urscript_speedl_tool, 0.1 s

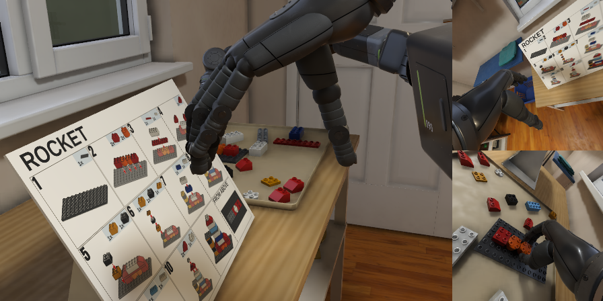R -58 372 1153, 1 100 -2, -39 -1 -92, 23, tips 16 26 124, 24 64 126, 6 64 125, -10 42 56, -22 42 51. L 37 127 364, 0 100 0, 100 0 -10, 96, tips 15 12 123, 21 -106 124, 4 -106 125, -13 -107 122, -28 -104 102. Base. Camera 406, -1 32 95, 100 3 0

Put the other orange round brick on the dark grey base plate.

speedl(in_tool([-0.013, -0.009, -0.025, 0.00, 0.00, 0.00]), a=5) # right
rq_move(234) # right
set_thumb([0.000, 0.000, 0.000]) # right
set_index([0.000, 0.000, 0.000]) # right
set_middle([0.000, 0.000, 0.000]) # right
set_ring([0.000, 0.000, 0.000]) # right
set_little([0.000, 0.000, 0.000]) # right
speedl(in_tool([-0.001, -0.005, 0.003, 0.00, 0.00, 0.00]), a=5) # left
rq_move(0) # left
set_thumb([0.000, 0.000, 0.000]) # left
set_index([0.000, 0.000, 0.000]) # left
set_middle([0.000, 0.000, 0.000]) # left
set_ring([0.000, 0.000, 0.000]) # left
set_little([0.000, 0.000, 0.000]) # left
set_base([0.000, 0.000, 0.00])
